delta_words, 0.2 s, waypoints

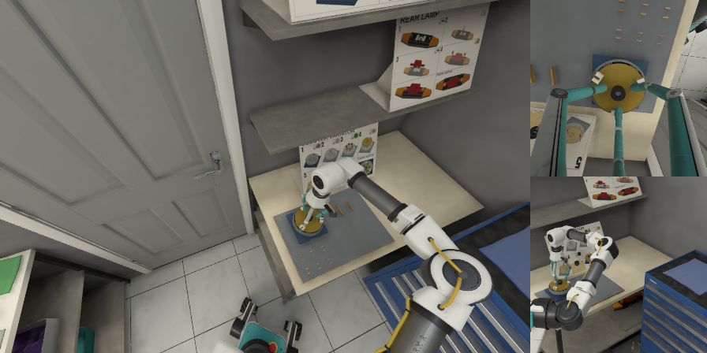R 187 813 363, -1 100 0, -100 -1 2, 52, tips 0 -32 200, 28 16 199, -28 16 200. Base. Camera 920, 0 82 57, 100 0 0

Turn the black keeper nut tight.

R up 56 away 1 tipaway 0 open 1t500499500i500500500m500501500 B500500500
